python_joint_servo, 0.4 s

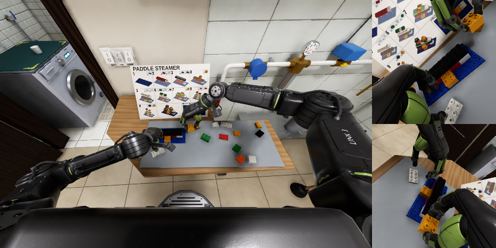R joints 80 30 -96 88 111 -52 -42, 450 -24 101, -10 0 -99, -1 100 0, 25, tips 15 26 124, 24 66 126, 7 66 125, -10 43 56, -22 42 51. L joints 31 43 -61 135 13 -92 64, 368 134 74, 2 4 -100, -100 8 -1, 41, tips 15 -19 124, 24 -75 126, 6 -75 125, -10 -41 66, -21 -39 60. Torso joints 429. Base. Head 0 54. Camera 96 0 609, 59 0 -81, 0 -100 0
right.servo_j([1.398, 0.532, -1.682, 1.537, 1.935, -0.899, -0.740])
right.gripper.move(0.025)
right.move_thumb(0.015, 0.026, 0.124)
right.move_index(0.024, 0.066, 0.126)
right.move_middle(0.007, 0.066, 0.125)
right.move_ring(-0.010, 0.043, 0.056)
right.move_little(-0.022, 0.042, 0.051)
left.servo_j([0.539, 0.753, -1.059, 2.364, 0.235, -1.611, 1.124])
left.gripper.move(0.041)
left.move_thumb(0.015, -0.019, 0.124)
left.move_index(0.024, -0.075, 0.126)
left.move_middle(0.006, -0.075, 0.125)
left.move_ring(-0.010, -0.041, 0.066)
left.move_little(-0.021, -0.039, 0.060)
torso.move(0.429)
base.move(0.000, 0.000, 0.000)
head.move(-0.001, 0.941)

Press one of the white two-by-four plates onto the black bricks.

right.servo_j([1.391, 0.224, -1.662, 1.243, 1.946, -0.927, -0.736])
right.gripper.move(0.011)
right.move_thumb(0.019, 0.059, 0.111)
right.move_index(0.021, 0.049, 0.120)
right.move_middle(0.005, 0.049, 0.118)
right.move_little(-0.021, 0.041, 0.051)
left.servo_j([0.456, 0.590, -1.053, 2.340, 0.029, -1.973, 1.448])
left.move_ring(-0.010, -0.041, 0.065)
